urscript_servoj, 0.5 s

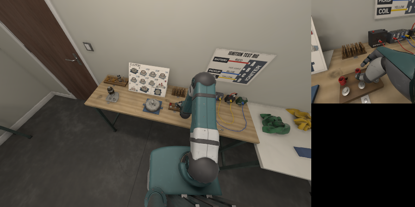R joints 7 61 118 -55 59, 609 -29 56, 54 45 -71, 64 -77 0, 15, tips 15 25 124, 15 67 126, 6 43 74. Torso joints 783. Base. Head 1 54. Camera 14 174 876, 59 1 -81, 2 -100 0
servoj([0.1201, 1.0679, 2.0588, -0.9549, 1.0313])
rq_move(215)
set_thumb([0.015, 0.025, 0.124])
set_index([0.015, 0.067, 0.126])
set_middle([0.006, 0.043, 0.074])
set_torso([0.783])
set_base([0.000, 0.000, 0.0000])
set_head([0.0170, 0.9425])

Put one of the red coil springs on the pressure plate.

servoj([0.1044, 1.1032, 2.0129, -0.9444, 1.0322])
rq_move(216)
set_index([0.015, 0.068, 0.126])
set_base([0.000, 0.000, 0.0002])
set_head([0.0148, 0.9413])
